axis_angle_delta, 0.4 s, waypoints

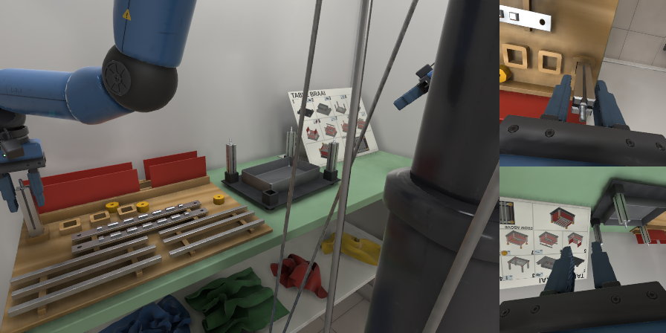R 432 -361 252, 47 53 -70, -75 66 0, 26. L 300 598 98, 0 0 -100, -36 93 0, 33. Base. Camera -283 260 362, 91 -20 -35, -22 -98 0

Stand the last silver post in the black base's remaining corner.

right position: 0.0 0.0 0.0
left position: -0.1 0.0 0.8; gripper: 0.0
base: 0.0 0.0 0.0
